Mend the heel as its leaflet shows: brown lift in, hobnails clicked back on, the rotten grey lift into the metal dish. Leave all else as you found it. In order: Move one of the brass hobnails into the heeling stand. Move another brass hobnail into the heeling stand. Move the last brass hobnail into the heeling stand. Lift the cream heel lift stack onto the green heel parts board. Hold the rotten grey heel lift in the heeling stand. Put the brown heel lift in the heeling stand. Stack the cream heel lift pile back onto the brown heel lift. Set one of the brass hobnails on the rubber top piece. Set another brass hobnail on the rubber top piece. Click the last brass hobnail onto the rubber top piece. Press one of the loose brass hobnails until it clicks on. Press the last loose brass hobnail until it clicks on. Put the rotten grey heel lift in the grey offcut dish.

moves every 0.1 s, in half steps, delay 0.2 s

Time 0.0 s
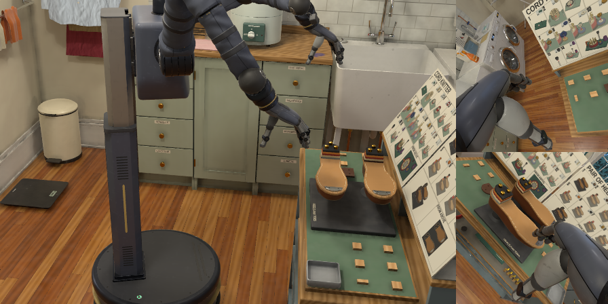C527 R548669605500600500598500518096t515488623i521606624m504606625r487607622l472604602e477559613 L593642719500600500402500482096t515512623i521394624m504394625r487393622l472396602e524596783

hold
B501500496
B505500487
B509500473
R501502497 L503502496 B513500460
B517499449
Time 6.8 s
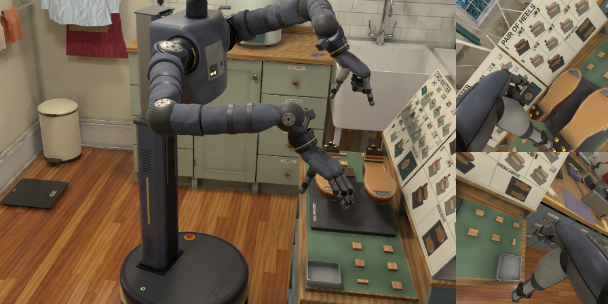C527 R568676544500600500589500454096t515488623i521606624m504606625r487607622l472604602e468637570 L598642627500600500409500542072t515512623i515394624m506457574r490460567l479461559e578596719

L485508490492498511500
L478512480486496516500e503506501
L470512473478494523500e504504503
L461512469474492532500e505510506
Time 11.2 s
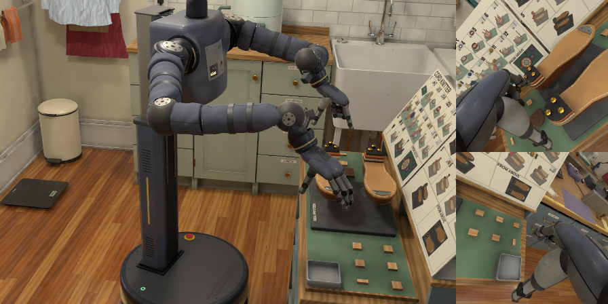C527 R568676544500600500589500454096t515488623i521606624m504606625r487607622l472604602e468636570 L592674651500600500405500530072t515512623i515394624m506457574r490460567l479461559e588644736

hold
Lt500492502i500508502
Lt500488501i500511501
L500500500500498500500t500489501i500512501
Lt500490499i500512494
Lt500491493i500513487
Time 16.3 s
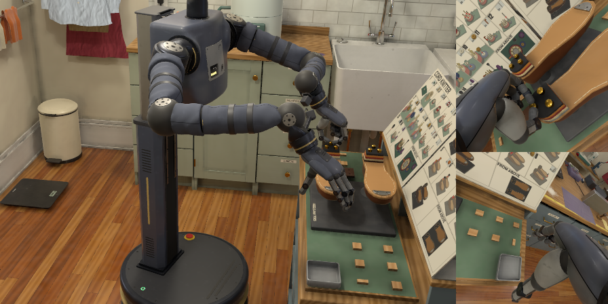C527 R568676544500600500589500454096t515488623i521606624m504606625r487607622l472604602e468636570 L593690652500600500405500530001t518466607i519445610m506456566r490460559l479460553e586651738

L498494501
Lt502476484m500499498r499499499l500499499
hold
hold
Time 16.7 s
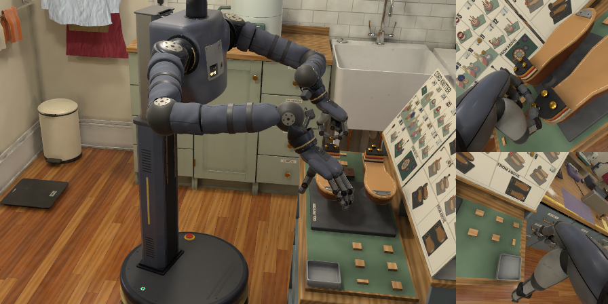C527 R568676544500600500589500454096t515488623i521606624m504606625r487607622l472604602e468636570 L593687652500600500405500530001t519466607i518445610m506456564r490459557l478459551e587650738

L497500481500506500500t501479487i505521484r500498499
L496500457500512500500t500483490i504518487
L493500436500518500500t500486492i503516489
L490500420500524500500t500487493i503515490
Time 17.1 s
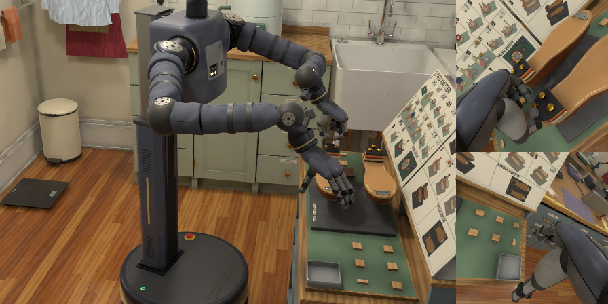C527 R568676544500600500589500454096t515488623i521606624m504606625r487607622l472604602e468636570 L593687647500600500406500534001t518466607i518445610m506455562r490457556l478458551e586650734

L487502410500528500500t500489494i503513491e483486437
L487506405500528500500i502512492e477484431
L488512404499528498500t500490495
L488522407497528499500e471486436
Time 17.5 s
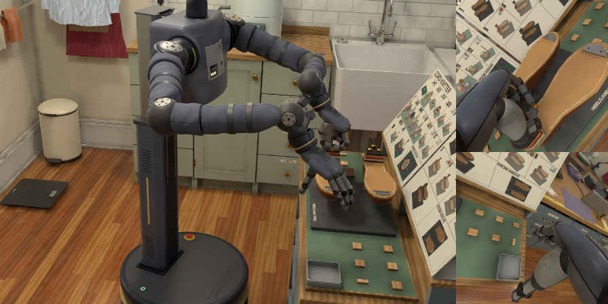C527 R568676544500600500589500454096t515488623i521606624m504606625r487607622l472604602e468636570 L590688628499600501414499552001t518467607i518445610m506455562r490457556l478458551e582647720

L488528412497528499500t500491495i503511493e472470438
L491530419499526498500e468470442
L493526438497520499500e470490455
L496522457497514499500
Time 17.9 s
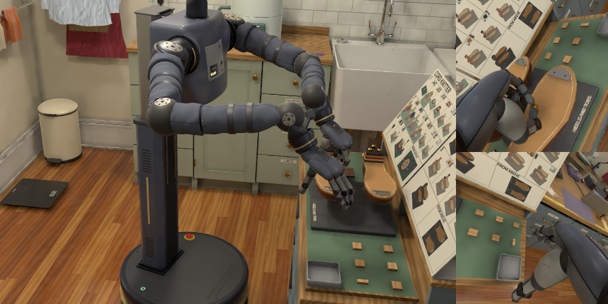C527 R568676544500600500589500454096t515488623i521606624m504606625r487607622l472604602e468636570 L588694608500600501427499568001t518467607i518445610m506455562r490457556l478458551e575642706

L497522477498508501500
L498522492t499491496i502510494
L501512497
L500504500499500498500
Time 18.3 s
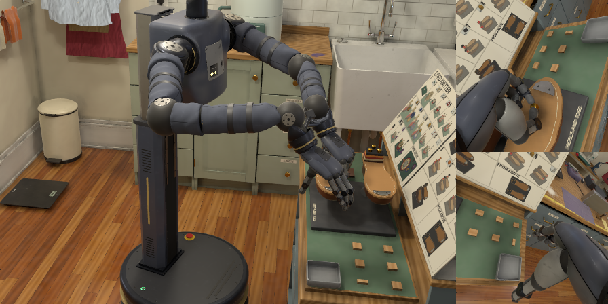C527 R568676544500600500589500454096t515488623i521606624m504606625r487607622l472604602e468636570 L587699602499600500432499573001t518467607i518445610m506455562r490457556l478458551e570644701

hold
hold
Lt501494497i502508495
Lt500498499i500503498
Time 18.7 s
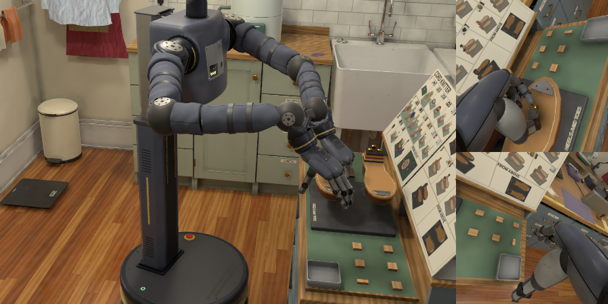C527 R568676544500600500589500454096t515488623i521606624m504606625r487607622l472604602e468636570 L587699602500600500432500573002t517467608i518445610m506455562r490457556l478458551e570644701

Lt500501500i500499500
Lt500502500i500498500
Lt500504500i500496500
Lt500505501i499495500
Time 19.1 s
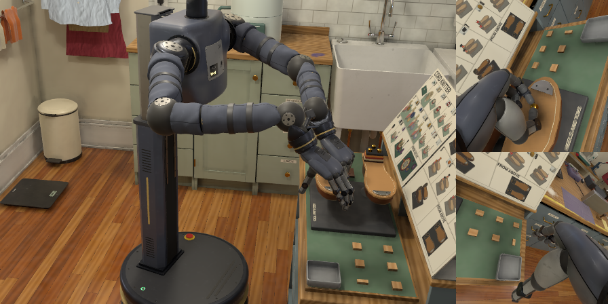C527 R568676544500600500589500454096t515488623i521606624m504606625r487607622l472604602e468636570 L587699602500600500432500573003t517468607i518444610m506455562r490457556l478458551e570644701

Lt499509501i498489499m500501505r500502504l501502502
L500498500t500504499i499492498m500501506l501503503
Lt500500499m500500506r500502507l500502505
Lm500500506r500500504l500501504
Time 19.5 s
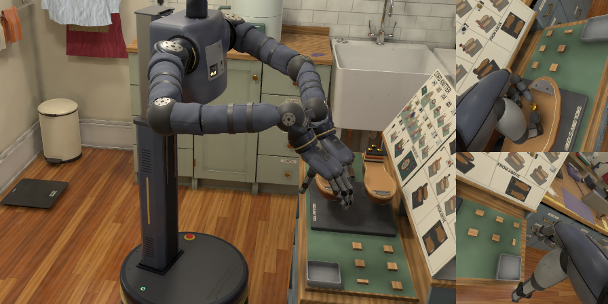C527 R568676544500600500589500454096t515488623i521606624m504606625r487607622l472604602e468636570 L587699602500600500432500573015t517476608i517434608m506456566r490459559l479460553e570644701

L500496500t500498499m500500506r500500502
L502482504r500500502l501500502
L502466512r500500502
L507464535500504500500r500500502l500500502
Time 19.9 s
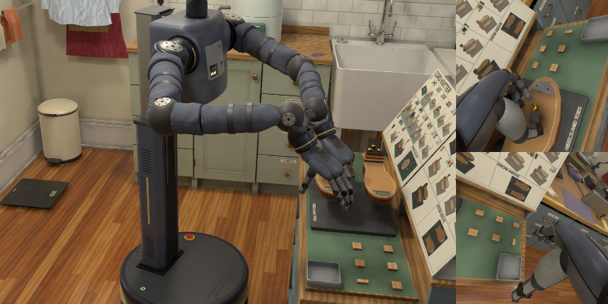C527 R568676544500600500589500454096t515488623i521606624m504606625r487607622l472604602e468636570 L587697602500600500432500573013t517473606i517433608m506456573r490459563l479461557e571644701

L513468559500506500500r500500502
L518470578501508502500l500500502e553486576
L521468588501508502500r500501501e552484586
L521474593500510500500e547490598
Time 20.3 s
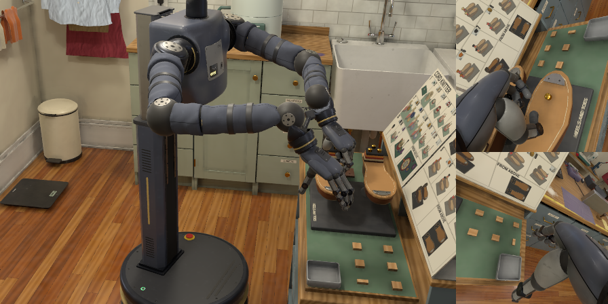C527 R568676544500600500589500454096t515488623i521606624m504606625r487607622l472604602e468636570 L590690614500600500435500576013t517473606i517433608m506456574r490459565l478461559e580641713

L520482594500510500500e538494599
L519492592501508502500e529500593
L517500584501508502500e520500586
L514504565501506502500
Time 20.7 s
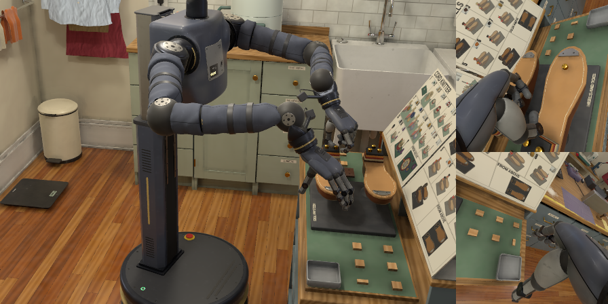C527 R568676544500600500589500454096t515488623i521606624m504606625r487607622l472604602e468636570 L594686634501600499440501580013t517473606i517433608m506456574r490460566l479461560e589640735

L509504543503504501500
L504504521
L501502506
hold
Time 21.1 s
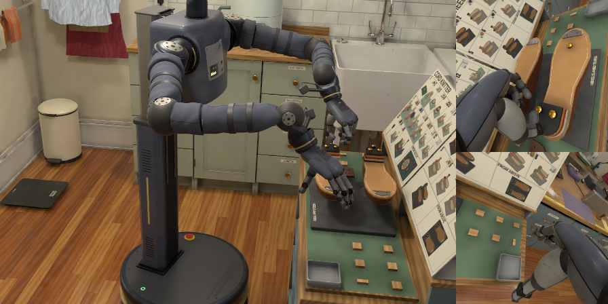C527 R568676544500600500589500454096t515488623i521606624m504606625r487607622l472604602e468636570 L596686644500600500443500582013t517473606i517433608m506456574r490460566l479461560e590640745

hold
L502510499
L502522499
L500526500
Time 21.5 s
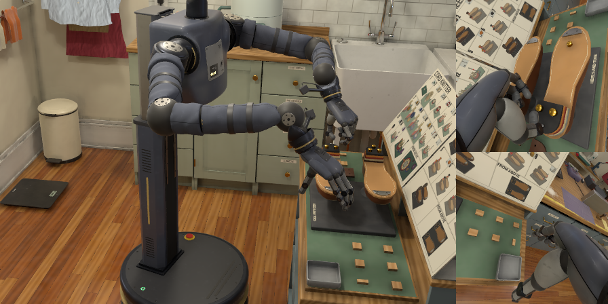C527 R568676544500600500589500454096t515488623i521606624m504606625r487607622l472604602e468636570 L596687644500600500443500582013t517473606i517433608m506456574r490460566l479461560e590640745

L499522498
L500512500
L500504500
hold
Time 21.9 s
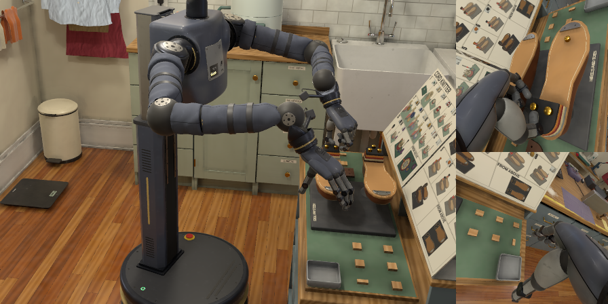C527 R568676544500600500589500454096t515488623i521606624m504606625r487607622l472604602e468636570 L596692644500600500443500582013t517473606i517433608m506456574r490460566l479461560e590643745

hold
Lt500496500i500504500
Lt501495500i501505500
hold
Li500505500
Lt500503500i500505500
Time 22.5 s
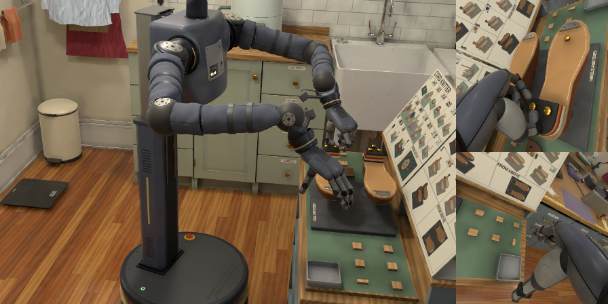C527 R568676544500600500589500454096t515488623i521606624m504606625r487607622l472604602e468636570 L596692644500600500443500582008t517469606i518437608m506456574r490460566l479461560e590643745

hold
Li501505500
Li501505500
Li501505500
